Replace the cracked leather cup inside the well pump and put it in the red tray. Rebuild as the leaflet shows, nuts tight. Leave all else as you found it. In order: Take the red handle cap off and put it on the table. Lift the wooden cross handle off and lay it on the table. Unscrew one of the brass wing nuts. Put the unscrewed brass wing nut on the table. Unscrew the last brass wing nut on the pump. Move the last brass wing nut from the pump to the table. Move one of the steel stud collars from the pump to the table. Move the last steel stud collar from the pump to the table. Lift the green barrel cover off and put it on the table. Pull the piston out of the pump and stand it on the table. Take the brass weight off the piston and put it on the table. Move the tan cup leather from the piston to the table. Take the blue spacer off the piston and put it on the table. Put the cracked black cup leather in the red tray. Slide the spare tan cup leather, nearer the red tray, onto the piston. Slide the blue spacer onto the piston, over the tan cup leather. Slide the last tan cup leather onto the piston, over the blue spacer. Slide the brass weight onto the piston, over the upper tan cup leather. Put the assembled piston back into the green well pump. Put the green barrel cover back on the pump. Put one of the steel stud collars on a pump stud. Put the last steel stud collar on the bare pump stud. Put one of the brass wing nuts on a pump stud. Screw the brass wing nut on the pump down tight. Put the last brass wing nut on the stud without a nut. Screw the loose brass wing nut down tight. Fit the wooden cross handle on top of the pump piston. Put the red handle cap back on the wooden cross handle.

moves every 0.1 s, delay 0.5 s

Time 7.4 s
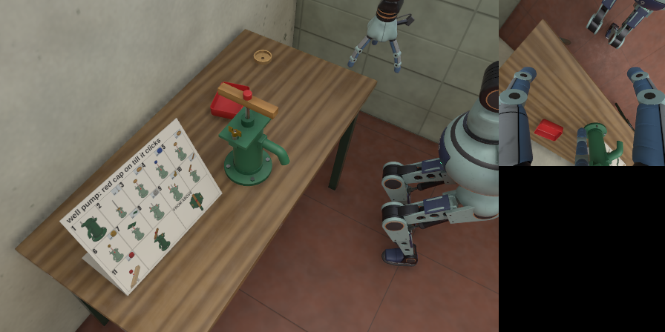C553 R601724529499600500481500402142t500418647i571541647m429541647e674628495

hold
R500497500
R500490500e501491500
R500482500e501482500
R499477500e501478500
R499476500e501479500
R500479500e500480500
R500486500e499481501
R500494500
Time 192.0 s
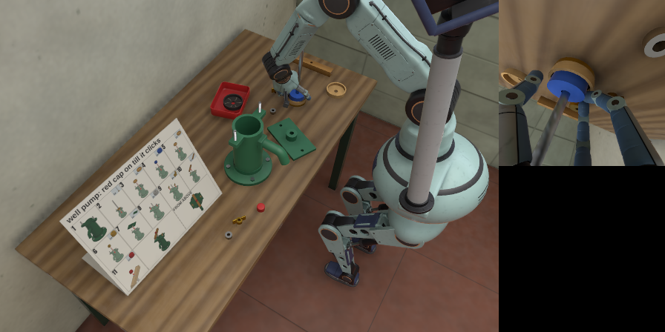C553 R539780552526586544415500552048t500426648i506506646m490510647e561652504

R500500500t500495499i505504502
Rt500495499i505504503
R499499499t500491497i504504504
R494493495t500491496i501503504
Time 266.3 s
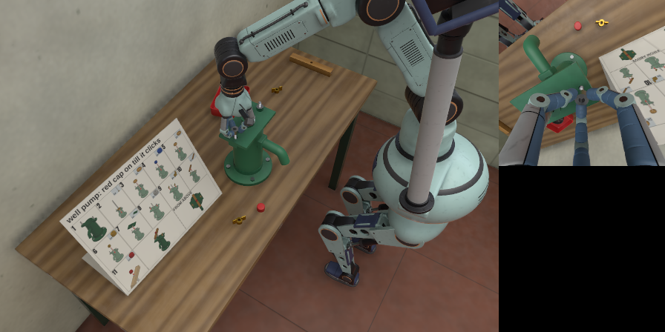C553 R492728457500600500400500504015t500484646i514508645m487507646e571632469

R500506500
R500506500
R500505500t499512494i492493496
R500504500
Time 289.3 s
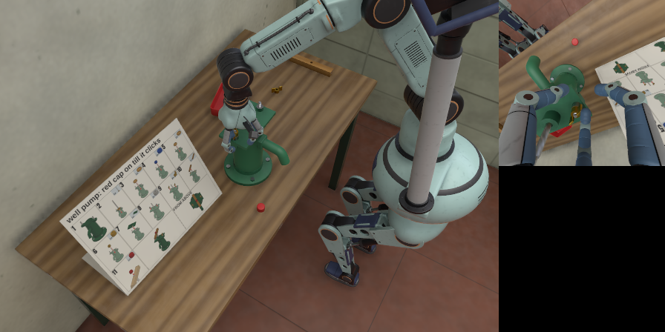C553 R494724446500600500400500504045t500469646i526515646m476519647e573631466

R499500502
hold
hold
hold
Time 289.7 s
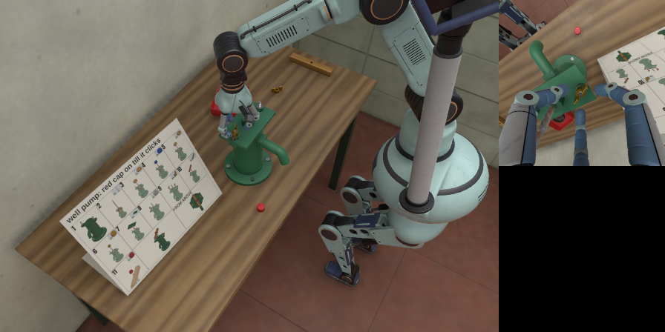C553 R492721456501600500400501505046t500469647i526515646m472514647e572631469

R500503493
R500507487
R500512490
R500514496
R500509499
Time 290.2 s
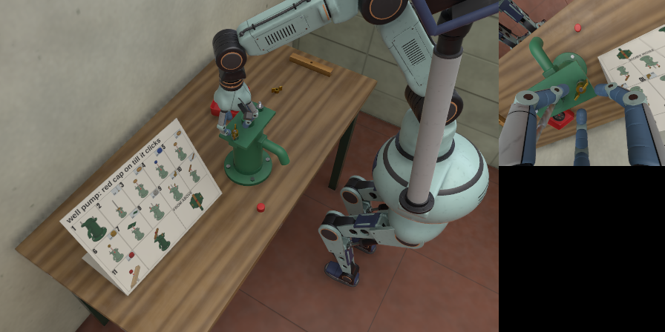C553 R491721457501600500400500505045t500469647i526515646m473515647e572631469

hold
hold
R500500501
R501502502
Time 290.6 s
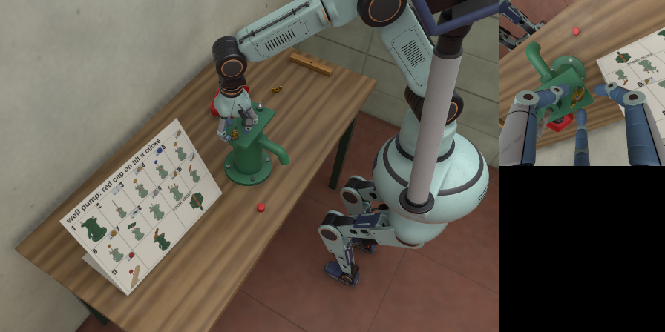C553 R491725453501600501400501505045t500469647i526515646m473515647e570632468

R503504502500499501500
R504504502
R504502503
R504500503
R505500502
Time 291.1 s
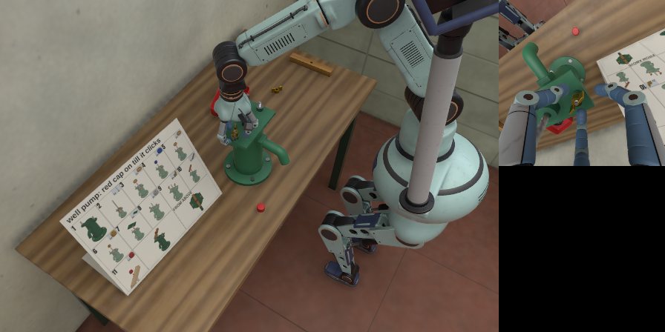C553 R491727453500600500400500505045t500469647i526515646m473515647e570632468

R505500502
R505500501
R506500500
R507500500m499495500
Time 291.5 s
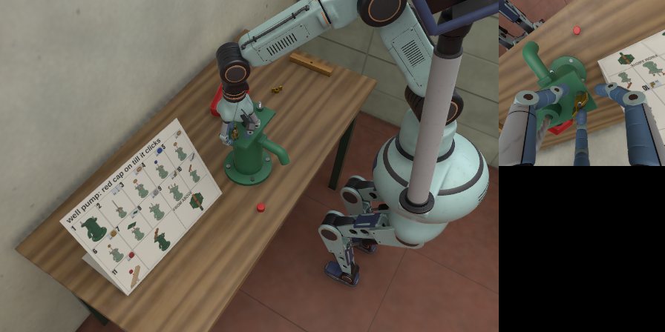C553 R493728454500600500400500504045t500469647i526515646m473515647e572631468

R508500499m500494499
R508500498m501492499
R508500498m502489499
R508500497m503486499
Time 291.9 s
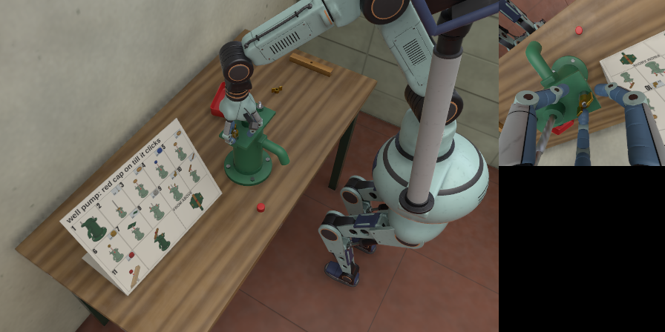C553 R495728455499600500400499504046t500469647i526515646m474520647e573630469

R501499500500500500500m503483498
Rm505479497
Rm505479497
R503500500m505479496
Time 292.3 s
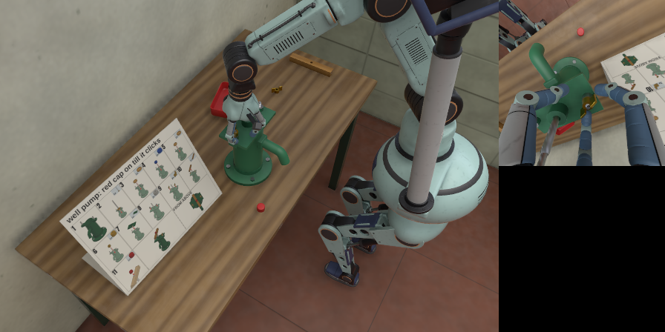C553 R497728454499600500400499503050t500469647i526515646m473527647e575629469

Rm506478496
Rm506478495
Rm506477495
R506500499m506476494
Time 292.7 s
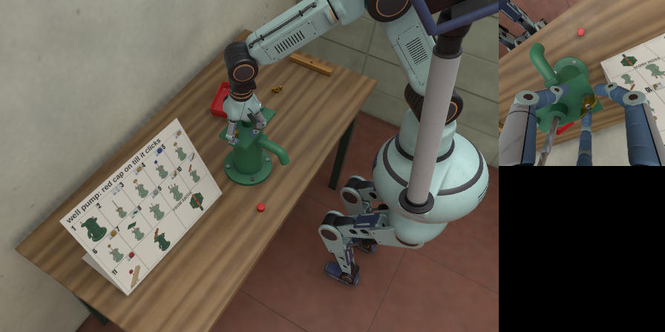C553 R496728454498600500400498502050t500469647i526515646m472525647e575629469

R508500498m507475494
R510500497m507473493
R512500496m508472493
R513500496m509470492
R513500496m511467491
R514500495m512464490
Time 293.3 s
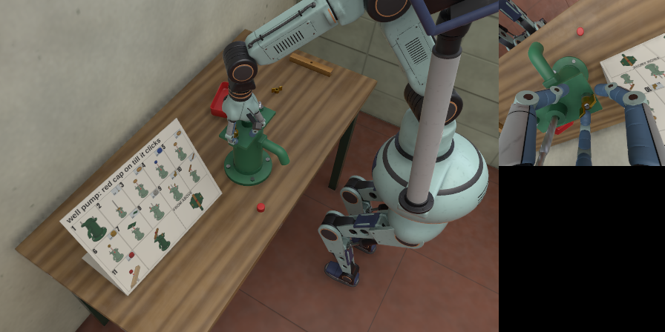C553 R496728454498600500400498502049t500469647i526515646m473524647e575629469

R502499500500500500500m514461489
R501500502500501499500m516458488
Rm517461486
Rm515462485
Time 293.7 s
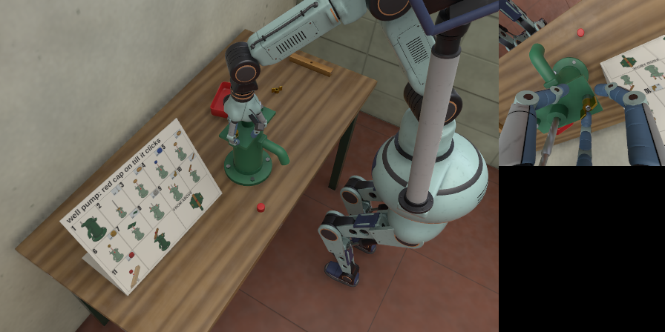C553 R497728454498600501400497501052t500469647i526515646m470528648e577628469

Rm515461485
Rm515461484
R508500498500504498500m516460483
R505500498500506497500m516459483
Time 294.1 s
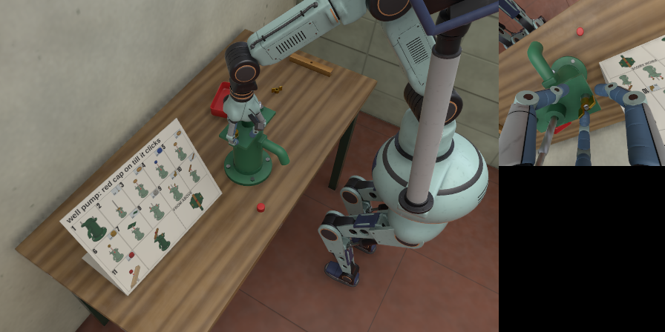C553 R496728454497600500400497500049t500469647i526515646m471522648e576629469

R502500497500506496500m516459482
R499500496499505496500m516459481
R499499496
R500496493
R501492491m517467481
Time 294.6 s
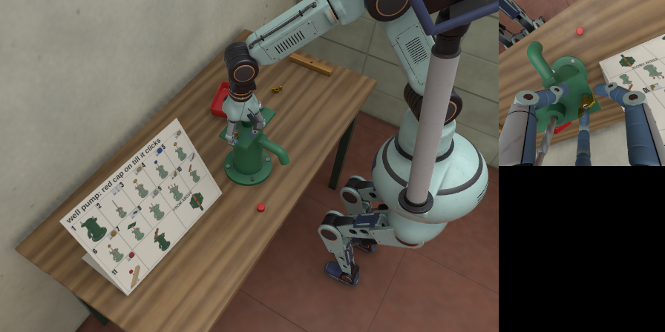C553 R495728454498600500400498502048t500469647i526515646m472521647e575629469

R503487494m519471482
R506483500m520474483
R508484508m520476483
R509488512m515480487
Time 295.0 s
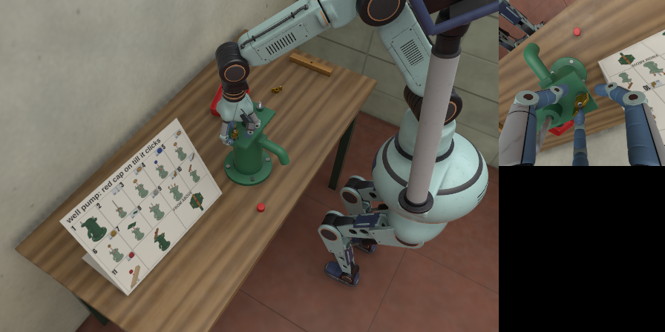C553 R492728454501600500400501505045t500469647i526515646m471509646e571632468

R502495509501501500500m492517509
Rm485525514
R499500500m486523511
Rm492514505
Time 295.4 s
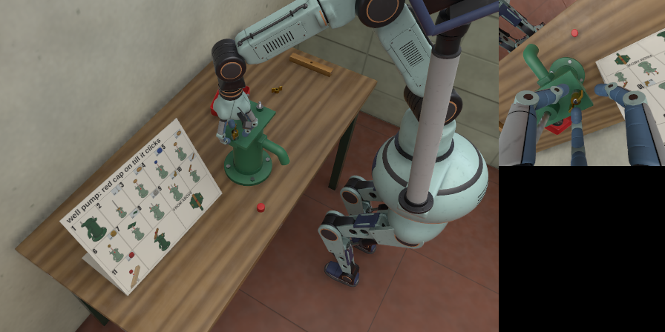C553 R492723453501600499400501506039t500469647i526515646m480492639e572631468

Rm498509502
hold
hold
R497490502500498500500t500498500i502501500m498502500
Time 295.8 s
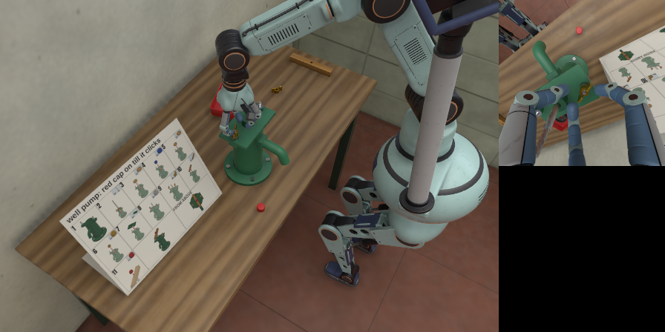C553 R493721456501600500400501507040t500469646i526515646m478503643e573630469

R493479506500496500500m498502500
R488471516500494500500
R484469527500492500500
R486475539500491500500
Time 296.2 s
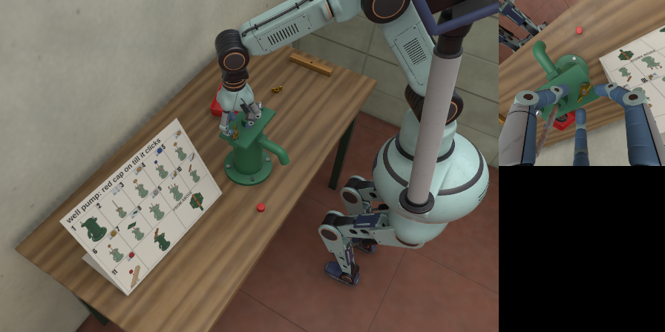C553 R493721456501600500400501507045t500469647i526515646m474514646e573630469

R491485547500490500500
R498496551500490500500
R504504552500491500500
R509511550500491500500
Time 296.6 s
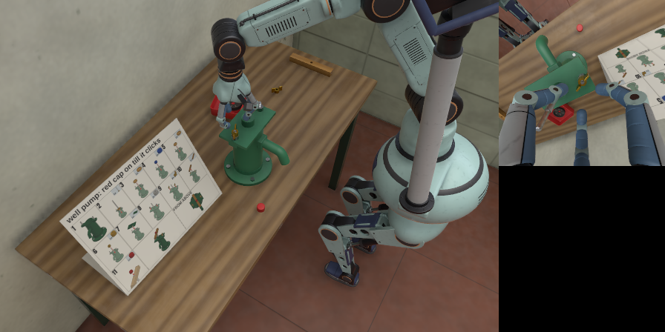C553 R488710463501600500400501498049t500467647i528516646m472516646e572631471

R513517548500491500500
R516521546501491500500
R517523544501490500500
R518524542500490500500
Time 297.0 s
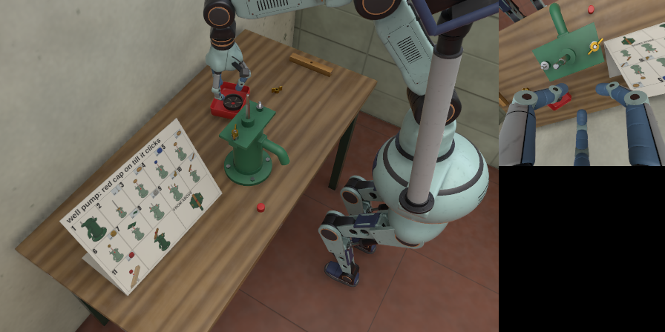C553 R487706482501600500401501485049t500467647i528516646m472516646e572632478

R520526541500491500500
R520528539501491500500
R521529539501491500500
R522531538500491500500
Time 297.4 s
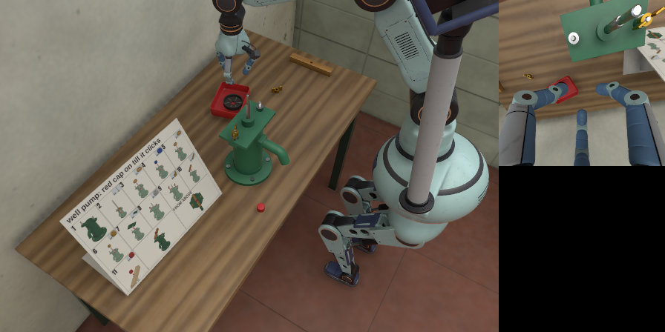C553 R493714503501600500404501471049t500467647i528516646m472516646e574632485

R522531535500491500500
R522532534500490500500
R522533533500490500500
R523535533501491500500
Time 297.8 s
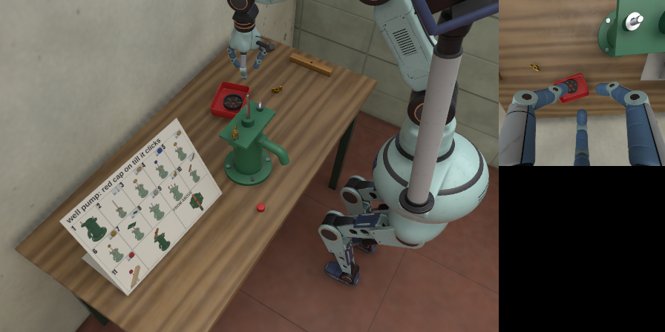C553 R503728523501600500410501456049t500467647i528516646m472516646e576633491

R523536531501491500500
R522537530500491500500
R521538528500491500500
R521541527501490500500
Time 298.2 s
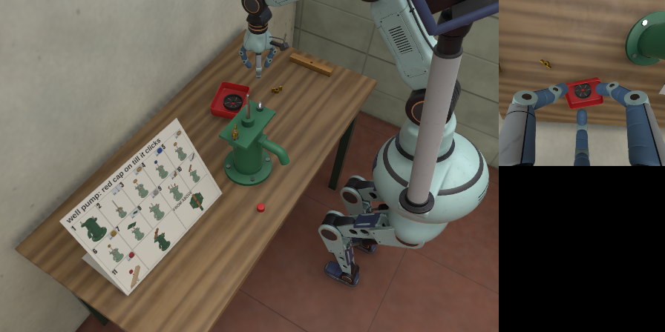C553 R511740537501600499417500444049t500467647i528516646m472516646e575636499

R519541524501491501500
R515538518500492501500
R510531511500494500500
R506522506501496500500
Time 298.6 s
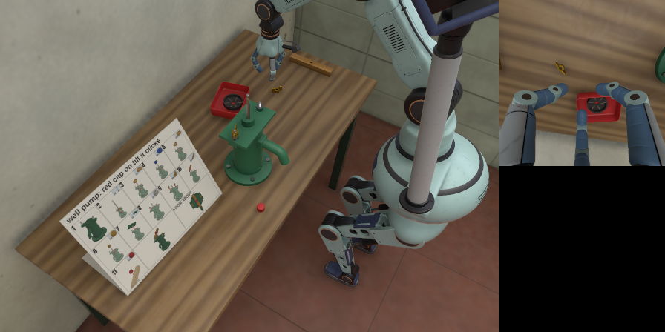C553 R521756550501600499425500433049t500467647i528516646m472516646e573643508

R502514502501498500500
R501506500500499500500
R500502500
hold
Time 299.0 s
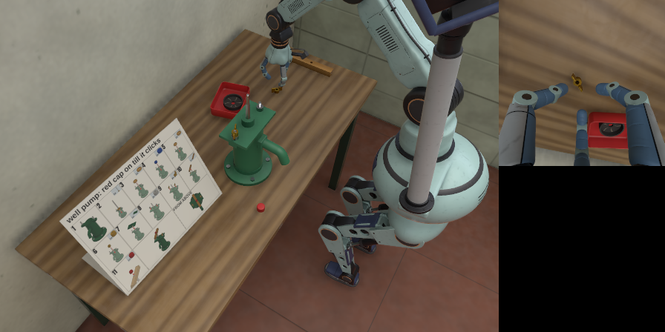C553 R528774560500600499435500424049t500467647i528516646m472516646e571651517

hold
hold
R496509500501503500500t500505500i496498500m504498500
R494518501501506500500
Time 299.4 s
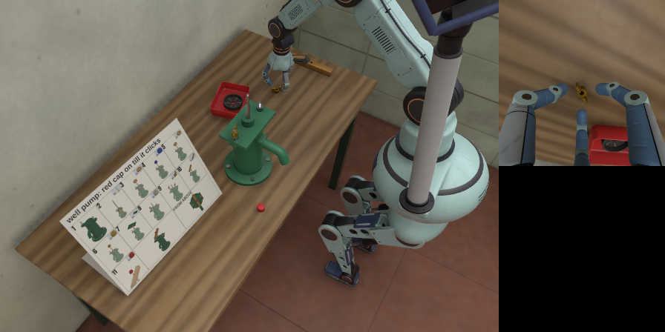C553 R529779561500600500437500422049t500467647i528516646m472516646e570653518

R495519501500505500500t500505500i496498500m504498500
R498515500t500505500i496498500m504498500
R500509500t500505500i496498500m504498500
Rt500505500i496498500m504498500
R500500500t500505500i496498500m504497500
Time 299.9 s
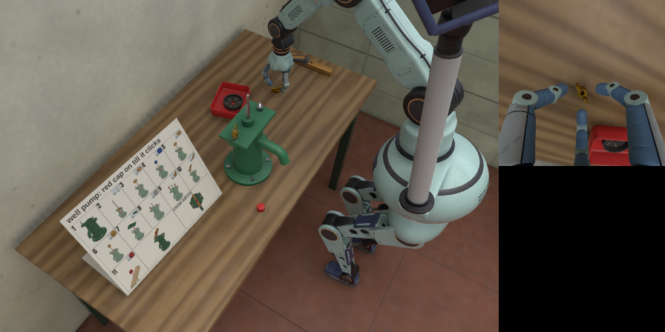C553 R528782561500600500435500424045t500470647i527516646m474515646e568656519

Rt500505500i496498500m504497500
Rt500505500i496497500m504497500
Rt500505500i496497500m504498500
Rt500505500i496497500m504498500
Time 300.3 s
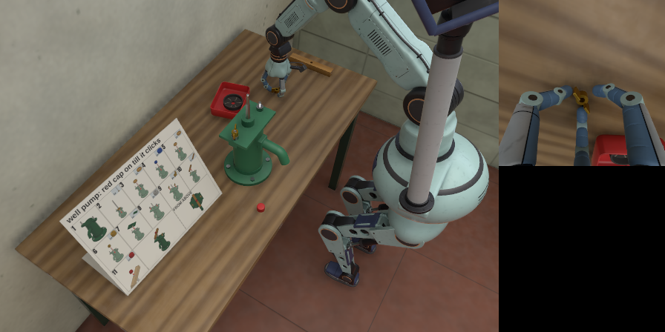C553 R527787561500600500433500426033t500477646i522513646m479513646e567659521

Rt500505500i496498500m504498500
Rt500505500i496498500m504498500
Rt500499500i500500499m504497500
Rt500503498i496497498m504498498
